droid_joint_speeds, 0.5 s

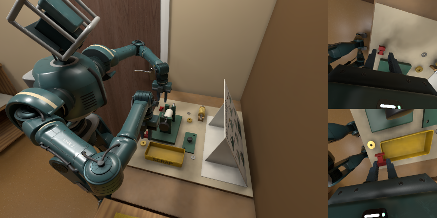R joints 85 28 -85 117 -93 95 5, 356 -56 131, 0 0 -100, 100 -10 0, 23. L joints 80 72 -87 124 -96 86 -44, 365 297 89, 0 0 -100, 100 -10 0, 34. Torso joints 443. Base. Camera 512 -564 715, -12 77 -63, 99 17 2

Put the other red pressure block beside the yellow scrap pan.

[-0.33, 0.38, -0.26, 0.29, -0.46, -0.24, -0.05, 0.87, 0.00, 0.00, 0.00, 0.00, 0.00, 0.00, 0.00, 0.69, 0.000, 0.000, 0.000, 0.000]
